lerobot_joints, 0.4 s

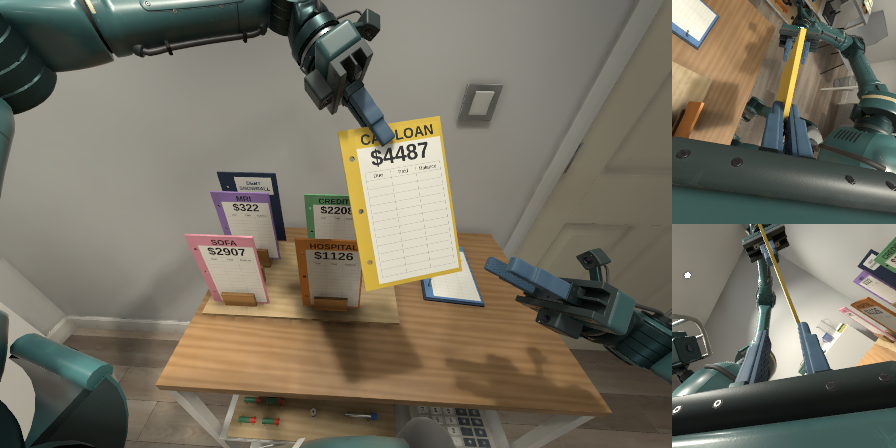R joints 35 58 -51 104 3 58 -62, 408 -124 1084, -1 92 39, 66 30 -69, 32. L joints 128 35 -112 81 -18 77 -17, 455 68 1227, -20 -69 -70, -76 -34 56, 4. Torso joints 395. Base. Head 17 37. Camera 112 26 1337, 76 24 -60, 30 -96 0
{"right_j1.pos": 35.3, "right_j2.pos": 58.1, "right_j3.pos": -51.4, "right_j4.pos": 104.3, "right_j5.pos": 2.5, "right_j6.pos": 58.2, "right_j7.pos": -62.2, "right_grip.pos": 29, "left_j1.pos": 128.2, "left_j2.pos": 35.3, "left_j3.pos": -112.2, "left_j4.pos": 80.7, "left_j5.pos": -18.2, "left_j6.pos": 77.3, "left_j7.pos": -16.9, "left_grip.pos": 4, "t1.pos": 395.2, "forward.pos": 0.0, "left.pos": 0.0, "turn_left.pos": 0.0, "pan.pos": 17.2, "tilt.pos": 37.1}

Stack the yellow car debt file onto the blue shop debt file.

{"right_j1.pos": 36.1, "right_j2.pos": 58.2, "right_j3.pos": -52.2, "right_j4.pos": 105.3, "right_j5.pos": 3.2, "right_j6.pos": 58.6, "right_j7.pos": -63.5, "right_grip.pos": 29, "left_j1.pos": 126.4, "left_j2.pos": 35.7, "left_j3.pos": -111.5, "left_j4.pos": 84.4, "left_j5.pos": -14.5, "left_j6.pos": 73.1, "left_j7.pos": -12.6, "left_grip.pos": 0, "t1.pos": 396.0, "forward.pos": 0.0, "left.pos": 0.0, "turn_left.pos": 0.0, "pan.pos": 17.1, "tilt.pos": 37.0}
